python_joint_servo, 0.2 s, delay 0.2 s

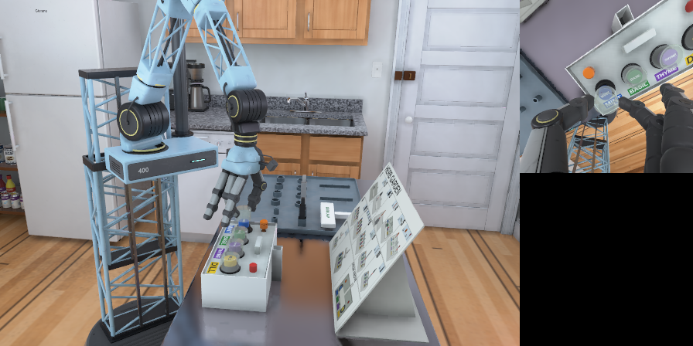R joints -21 22 -18 118 7 41 76, 611 54 1065, 0 -3 -100, 22 -97 3, 38, tips 0 -32 175, 30 98 175, 0 30 177, -30 103 173. Torso joints 579. Camera 1557 -573 1538, -77 55 -31, 58 81 1
arm.servo_j([-0.375, 0.393, -0.309, 2.065, 0.130, 0.708, 1.335])
arm.gripper.move(0.038)
arm.move_thumb(0.000, -0.032, 0.175)
arm.move_index(0.030, 0.098, 0.175)
arm.move_middle(0.000, 0.030, 0.177)
arm.move_ring(-0.030, 0.103, 0.173)
torso.move(0.579)

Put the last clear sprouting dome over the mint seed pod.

arm.servo_j([-0.381, 0.394, -0.311, 2.075, 0.132, 0.686, 1.347])
arm.gripper.move(0.023)
arm.move_thumb(0.000, -0.021, 0.172)
arm.move_middle(0.000, 0.013, 0.172)
arm.move_ring(-0.030, 0.108, 0.170)
